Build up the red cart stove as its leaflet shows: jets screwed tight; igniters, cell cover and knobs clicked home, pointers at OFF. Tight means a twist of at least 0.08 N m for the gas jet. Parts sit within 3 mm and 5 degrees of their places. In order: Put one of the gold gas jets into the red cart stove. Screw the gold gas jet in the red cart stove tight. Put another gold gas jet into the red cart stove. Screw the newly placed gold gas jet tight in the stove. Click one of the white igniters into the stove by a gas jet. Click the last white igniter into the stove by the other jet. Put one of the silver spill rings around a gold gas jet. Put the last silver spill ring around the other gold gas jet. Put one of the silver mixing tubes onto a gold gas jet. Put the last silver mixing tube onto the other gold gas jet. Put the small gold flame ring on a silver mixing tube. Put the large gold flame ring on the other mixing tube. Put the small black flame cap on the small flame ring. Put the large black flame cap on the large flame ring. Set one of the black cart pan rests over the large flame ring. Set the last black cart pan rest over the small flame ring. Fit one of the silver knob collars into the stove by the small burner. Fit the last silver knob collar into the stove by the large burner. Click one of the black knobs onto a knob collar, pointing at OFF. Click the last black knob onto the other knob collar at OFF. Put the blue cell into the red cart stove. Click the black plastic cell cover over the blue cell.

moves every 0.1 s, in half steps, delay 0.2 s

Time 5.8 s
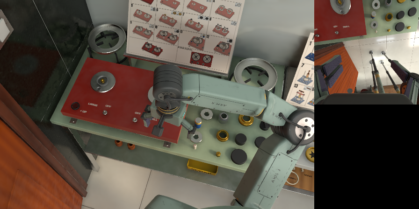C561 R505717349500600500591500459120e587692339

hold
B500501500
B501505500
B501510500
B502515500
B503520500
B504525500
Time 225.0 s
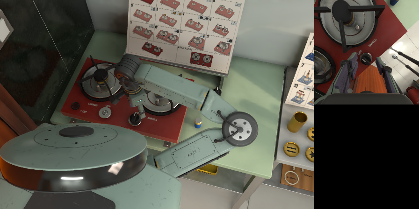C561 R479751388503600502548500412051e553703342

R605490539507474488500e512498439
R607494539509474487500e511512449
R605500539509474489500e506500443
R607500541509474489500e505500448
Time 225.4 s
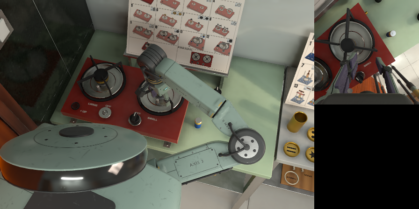C561 R501748396509599508563500423051e557705330

R605498539511476487500
R605500539511476489500
R605506539511474491500
R605512541511474491500
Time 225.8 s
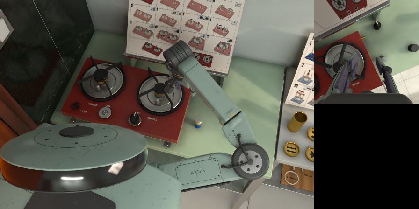C561 R523747405514598517577500436051e559707320

R601524540511476491500
R592540536511478491500
R566568524508484494500
R535588512506492496500
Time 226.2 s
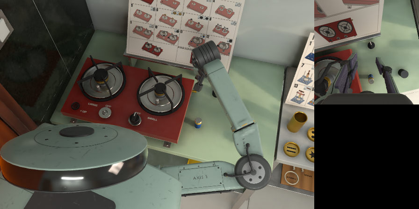C561 R547752415514595528588501453051e562719314

R512588505
R504578502
R500554500
R498536500
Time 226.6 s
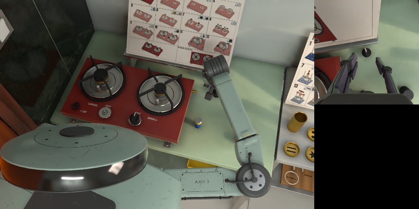C561 R552768417515594531590500456051e562727312

R500516500
hold
hold
hold
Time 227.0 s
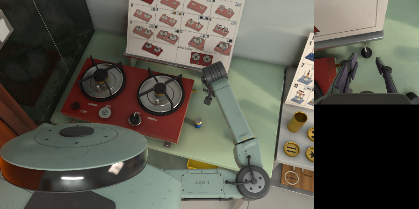C561 R552775417515594531590500456051e563731311

hold
R503512508500498500500
R507524516500496500500
R509532519
R509532517
R509526513
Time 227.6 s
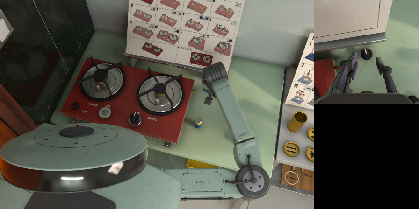C561 R553777419515594531590500457051e563732312

R505518510
R500508506
R500502502
hold
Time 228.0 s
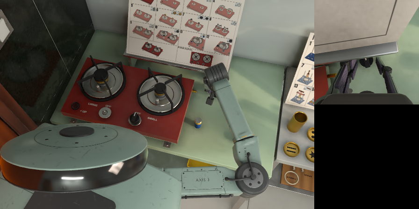C561 R554783422514594531591500458051e563735315

R500500500500500500460
R500500500500500500460
R500500500500500500460
R500500500500500500460
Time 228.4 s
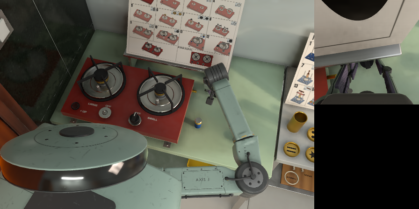C561 R554783422514594531591500458047e563735315

R500500500500500500463
hold
hold
hold
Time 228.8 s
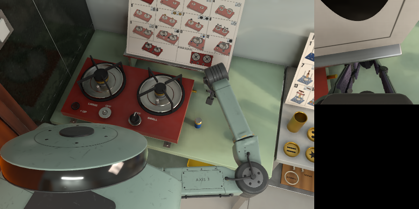C561 R554783422514594531591500458037e563735315

R498490494
R493476486
R490452477e501484486
R488430475
R493410482
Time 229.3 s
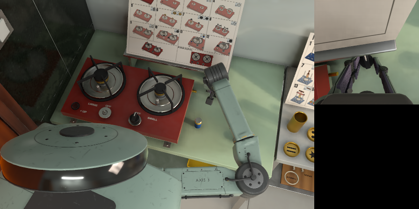C561 R554781421515594531591500458036e563734313

R494400494
R480400497
R461410492
R435438486498502500500
